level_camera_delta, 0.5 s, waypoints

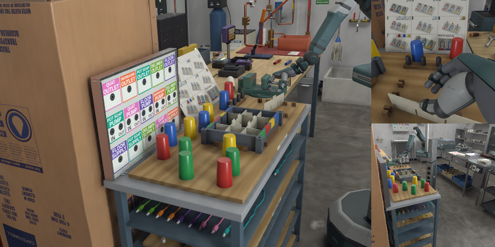R 417 574 1835, -43 75 -51, -76 0 65, 20, tips 15 29 124, 24 64 125, 6 65 125. Base. Camera 689, -2 37 93, 100 5 0

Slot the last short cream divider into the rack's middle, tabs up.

R499536500500500500501t500500500i500500500m500500500 B500500500
